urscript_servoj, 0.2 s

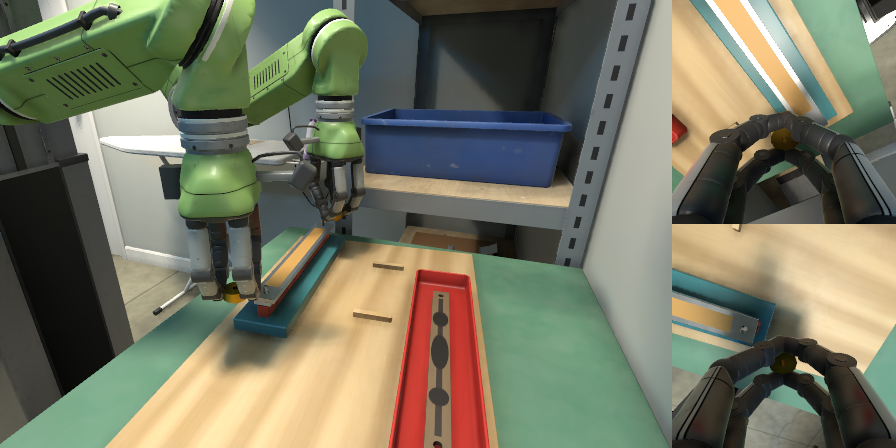R joints 1 -37 79 61 134 129 -153, 425 -206 89, 0 0 -100, 26 -96 0, 0, tips 20 -3 145, 18 3 145, -18 2 144, -18 -4 145. L joints -19 8 21 86 116 152 94, 484 53 89, 0 -1 -100, -75 66 0, 0, tips 20 2 145, 18 -4 145, -18 -2 144, -18 4 145. Torso joints 808. Base. Camera 598 -518 297, -18 91 -37, 98 19 -1
servoj([0.0256, -0.6470, 1.3717, 1.0730, 2.3355, 2.2499, -2.6718]) # right
rq_move(255) # right
set_thumb([0.020, -0.003, 0.145]) # right
set_index([0.018, 0.003, 0.145]) # right
set_middle([-0.018, 0.002, 0.144]) # right
set_ring([-0.018, -0.004, 0.145]) # right
servoj([-0.3401, 0.1353, 0.3610, 1.5064, 2.0326, 2.6607, 1.6436]) # left
rq_move(255) # left
set_thumb([0.020, 0.002, 0.145]) # left
set_index([0.018, -0.004, 0.145]) # left
set_middle([-0.018, -0.002, 0.144]) # left
set_ring([-0.018, 0.004, 0.145]) # left
set_torso([0.808])
set_base([0.000, 0.000, 0.0000])

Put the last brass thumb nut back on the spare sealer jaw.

servoj([-0.0245, -0.6700, 1.3744, 1.0908, 2.3379, 2.2468, -2.6802]) # right
set_thumb([0.018, 0.016, 0.134]) # right
set_index([0.018, -0.026, 0.126]) # right
set_middle([-0.018, -0.024, 0.127]) # right
set_ring([-0.018, 0.025, 0.127]) # right
servoj([-0.3030, 0.0873, 0.3413, 1.5983, 1.9785, 2.7219, 1.9113]) # left
set_thumb([0.019, -0.018, 0.134]) # left
set_index([0.018, 0.025, 0.127]) # left
set_middle([-0.018, 0.024, 0.127]) # left
set_ring([-0.018, -0.024, 0.127]) # left
set_base([0.000, 0.000, -0.0001])
